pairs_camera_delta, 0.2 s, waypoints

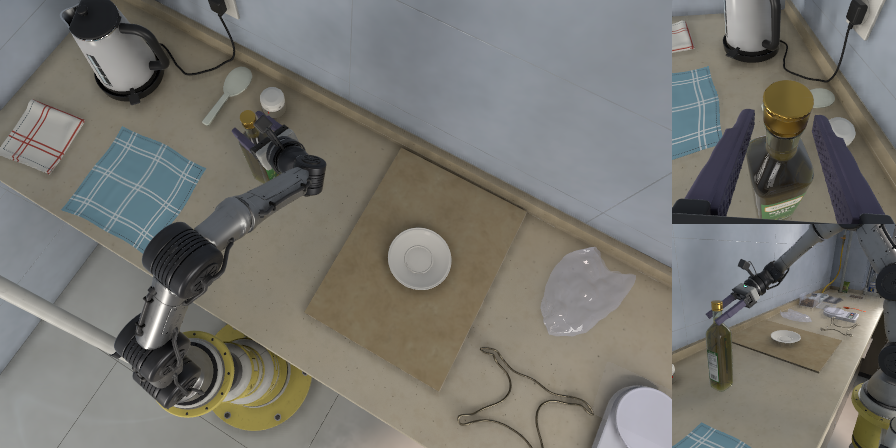R -178 -204 992, -55 -50 67, 77 -61 18, 50. Camera 1138, -1 -29 -96

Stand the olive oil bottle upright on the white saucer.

position x=-4 y=-4 z=+6 rotation rx=+0.1 ry=+0.4 rz=-0.2
